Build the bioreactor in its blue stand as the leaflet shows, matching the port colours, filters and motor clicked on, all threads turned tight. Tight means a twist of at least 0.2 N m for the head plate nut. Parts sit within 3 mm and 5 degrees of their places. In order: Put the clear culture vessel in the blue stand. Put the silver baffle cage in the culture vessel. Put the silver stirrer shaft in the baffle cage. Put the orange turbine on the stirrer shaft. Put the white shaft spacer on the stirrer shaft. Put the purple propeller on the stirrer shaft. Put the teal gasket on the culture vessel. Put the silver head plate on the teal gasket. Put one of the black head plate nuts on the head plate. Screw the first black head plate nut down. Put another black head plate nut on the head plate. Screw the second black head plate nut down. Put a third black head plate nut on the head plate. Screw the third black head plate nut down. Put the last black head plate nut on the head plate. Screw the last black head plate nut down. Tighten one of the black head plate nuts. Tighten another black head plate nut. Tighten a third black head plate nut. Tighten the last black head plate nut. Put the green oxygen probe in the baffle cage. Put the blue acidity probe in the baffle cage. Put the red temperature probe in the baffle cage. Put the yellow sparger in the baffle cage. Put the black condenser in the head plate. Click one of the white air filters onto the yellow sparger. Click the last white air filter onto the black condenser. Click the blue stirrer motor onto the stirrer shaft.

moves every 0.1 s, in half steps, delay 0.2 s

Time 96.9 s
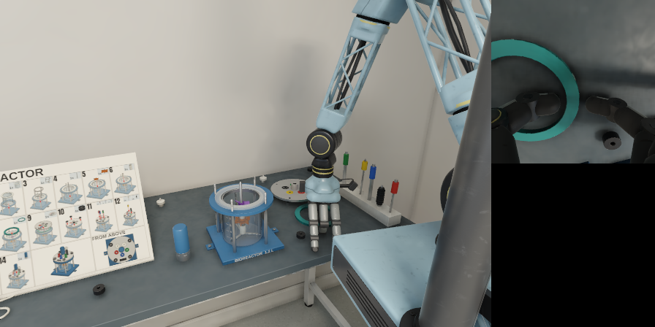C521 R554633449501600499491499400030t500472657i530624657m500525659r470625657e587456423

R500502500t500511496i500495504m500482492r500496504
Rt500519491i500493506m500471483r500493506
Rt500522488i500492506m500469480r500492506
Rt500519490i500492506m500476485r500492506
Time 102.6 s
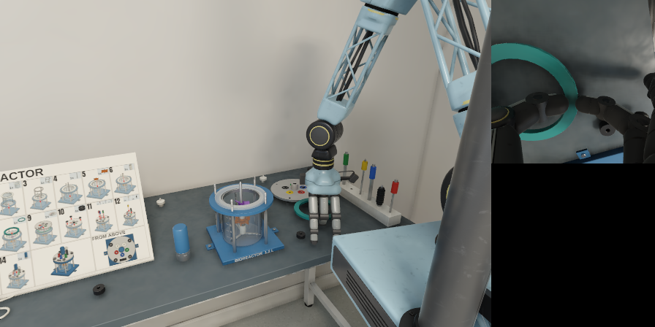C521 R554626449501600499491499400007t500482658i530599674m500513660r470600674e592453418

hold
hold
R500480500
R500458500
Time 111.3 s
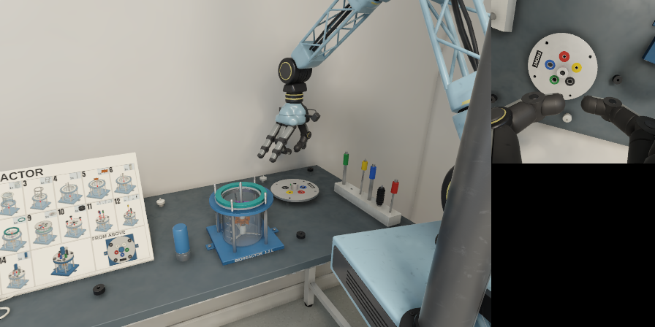C521 R540592502499600497420497440019t500478658i530624657m500520660r470623659e594456423

R498596499
R497564497
R501530498
hold
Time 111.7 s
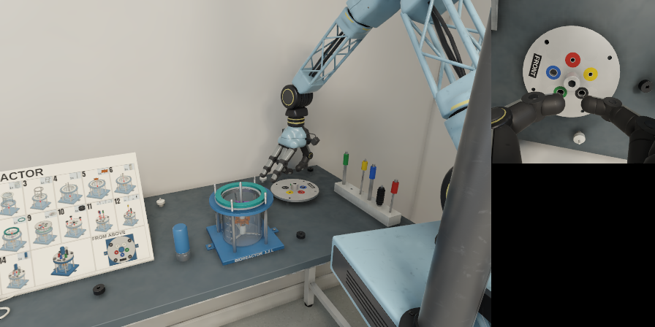C521 R542613505499600497418498443019t500478658i530624657m500520660r470623659e592465436

R499500497
hold
hold
Rt500498500m500502500
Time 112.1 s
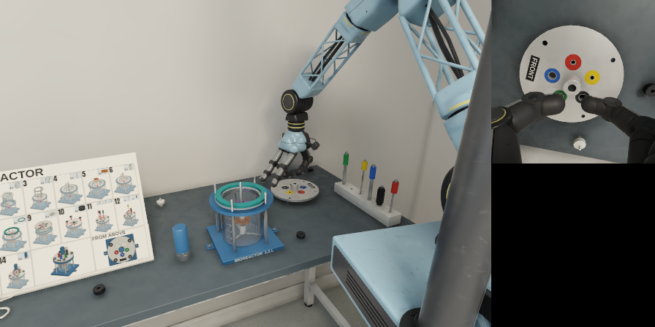C521 R542615505499600498418498443019t500478658i530624657m500520660r470623659e592467437

Rt500495500m500505500
Rt500491500m500508500
Rt500490501m500510500
Rt500492500
hold
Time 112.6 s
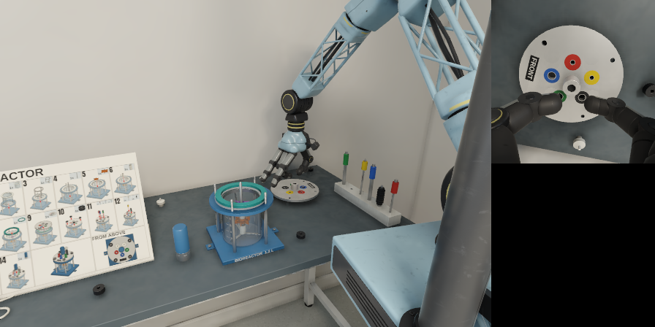C521 R542615505499600498418498443030t500473658i530624657m500526660r470623659e592467437

hold
hold
hold
hold
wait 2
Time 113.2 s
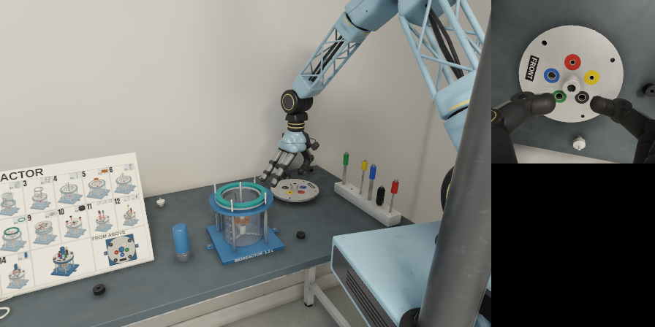C521 R542615505499600498418498443042t500466658i530624657m500532660r470623659e592467437

R501518498
R501536498
R501546498
R500542500
R500536500
R502530501
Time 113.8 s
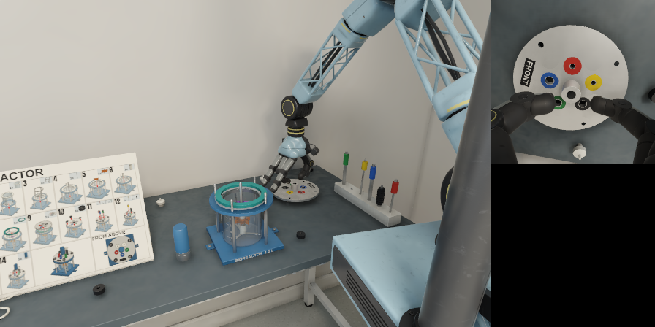C521 R542621505499600498418498443042t500466658i530624657m500532660r470623659e591469440

R502516501
hold
hold
Rt500504500m500498500
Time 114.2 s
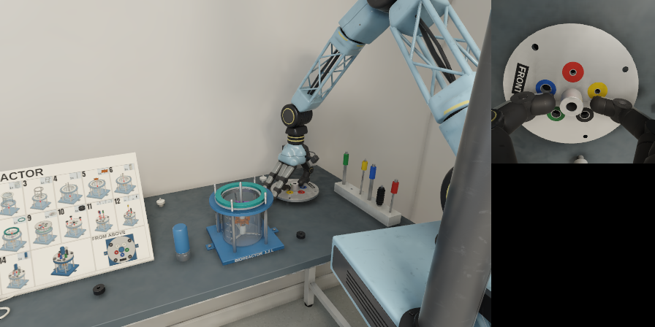C521 R542627505499600498418498443042t500466658i530624657m500532660r470623659e589472443

Rt500507500m500495500
hold
Rm500495500
Rt500503500m500495500
Rm500495500
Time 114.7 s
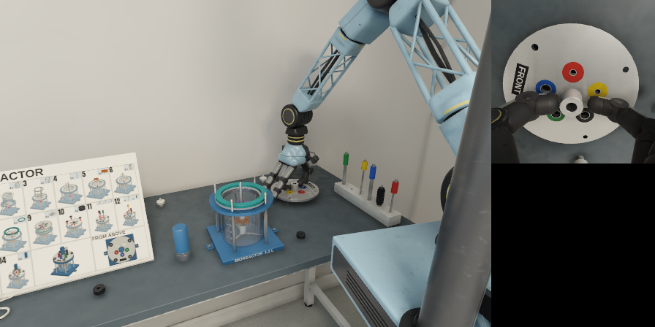C521 R542627505499600498418498443032t500472658i530624657m500527660r470623659e589472443

Rt500499500m500495500
Rt500497500m500495500
Rm500495500
Rt500503499i500499501m500496498r500501499
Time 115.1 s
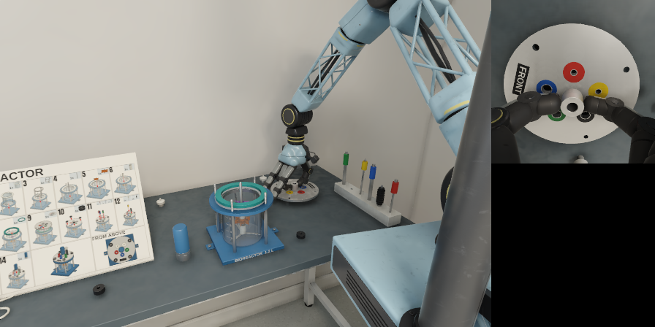C521 R542627505499600498418498443026t500473658i530624657m500522660r470623659e590472443

R500500500t500510496i500497503m500488493r500498502
Rt500515493i500494505m500481488r500494505
Rt500515493i500492506m500480488r500491507
Rt500515493i500492506m500479488r500491507
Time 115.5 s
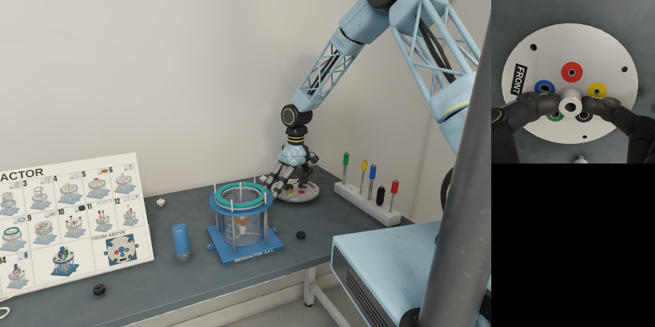C521 R542627505499600498418498443022t500473657i530623658m500519659r470622660e589472443

Rt500515494i500492506r500494505
Ri500492505r500497502
Ri500492505
R500494500i500492505m500478488r500498501
